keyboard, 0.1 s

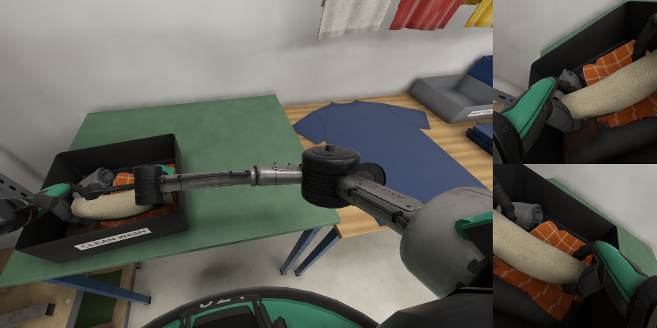R -256 492 297, -17 98 -1, -28 -3 96, 56, tips 15 10 126, 24 81 128, 7 81 128, -9 41 62, -21 39 57. L -429 490 245, 16 98 8, 27 3 -96, 57, tips 15 -10 126, 25 -83 128, 7 -83 127, -10 -41 62, -21 -40 56. Base. Head -11 49. Camera 1411, 0 77 64, 100 -1 0

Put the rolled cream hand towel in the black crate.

R> r1 s1 z31 thumb -1 2 0 L> a1 r2 z30 thumb 0 -2 0 ring 0 -1 2 little -1 1 1
